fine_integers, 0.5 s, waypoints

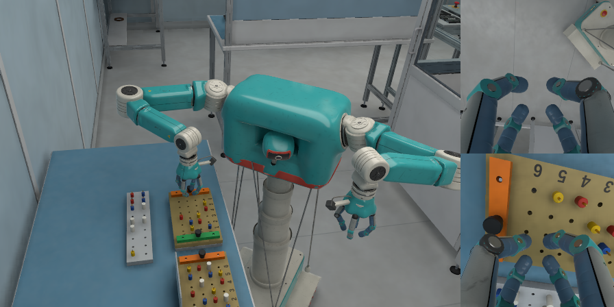R 336 -216 90, 0 0 -100, 100 9 0, 22, tips 0 -18 123, 18 0 123, 0 17 123, -17 0 123. L 418 353 243, 1 0 -100, 0 -100 0, 32, tips 0 22 123, 22 0 123, 0 -23 124, -23 0 123. Base. Camera 1323 415 1045, -74 -36 -56, -46 89 4
33638,-21607,8954,-21209,-23137,-18,2163,0,-1766,12316,1762,0,12292,0,1737,12312,-1729,0,12302,41816,35308,24318,-31405,-24,-113,3197,0,2247,12302,2229,0,12326,0,-2290,12354,-2286,0,12295,0,0,0

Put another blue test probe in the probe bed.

40001,-37242,7123,-21192,-23113,0,2172,0,-1690,12320,1793,0,12292,0,1676,12317,-1704,0,12311,41836,35304,24307,-31401,-24,-110,3208,0,2254,12302,2238,0,12322,0,-2299,12350,-2296,0,12291,-3,2,-3
